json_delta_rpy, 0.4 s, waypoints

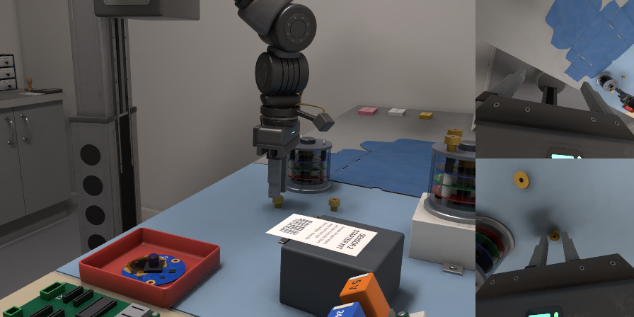R 443 -472 857, 0 0 -100, -20 -98 0, 28. L 626 91 1248, 0 0 -100, 0 -100 0, 110. Base. Camera 515 -1281 1130, -17 95 -26, 98 18 1

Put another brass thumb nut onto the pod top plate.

{"right": {"position": {"x": 1.0, "y": -0.2, "z": -14.9}, "rotation": {"roll": 0.0, "pitch": -0.2, "yaw": 0.0}}, "left": {"position": {"x": 0.2, "y": -0.3, "z": 0.2}}}
